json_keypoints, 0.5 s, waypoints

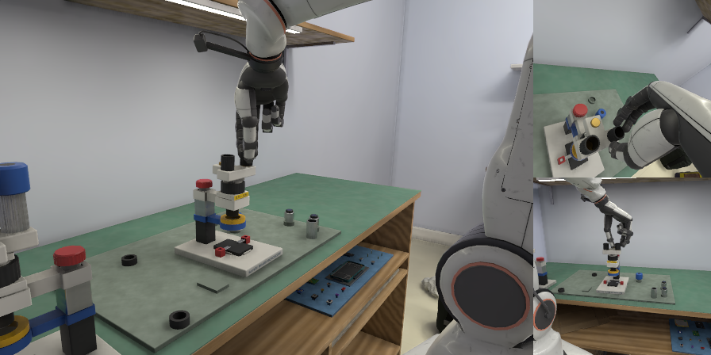R 559 36 247, 4 1 -100, 87 -50 3, 30, tips 21 41 177, 34 93 179, 9 92 178, -14 58 87, -31 57 79. Base. Camera -117 462 359, 80 -56 -21, -57 -82 1
{"arm": {"points": [554.5, 35.2, 366.6, 537.9, 48.3, 245.9, 581.0, 23.6, 247.6], "thumb": [21.4, 41.1, 176.7], "index": [34.2, 92.7, 178.5], "middle": [9.1, 91.6, 178.1], "ring": [-13.9, 57.6, 87.2], "little": [-31.0, 56.7, 79.0]}, "base": [0.0, 0.0, 0.000]}

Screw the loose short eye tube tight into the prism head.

{"arm": {"points": [553.7, 32.5, 367.4, 536.0, 33.4, 246.1, 585.6, 34.9, 249.1], "thumb": [21.2, 41.3, 176.7], "index": [34.2, 92.5, 178.5], "middle": [9.3, 91.8, 178.2], "ring": [-13.9, 57.1, 93.0], "little": [-29.7, 55.9, 83.7]}, "base": [-0.1, 0.0, 0.000]}
